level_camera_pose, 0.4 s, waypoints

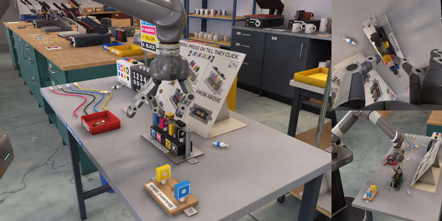R 8 333 825, 0 100 0, -100 0 -3, 31, tips 0 -28 176, 30 117 164, 0 26 179, -30 116 165. Camera 1332, -1 37 93, 100 2 0
R502583456500600500400500497031t500500500i500500500m500500500r500500500

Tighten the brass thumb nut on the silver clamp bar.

R502582456500600500427500432031i500509492r500508492
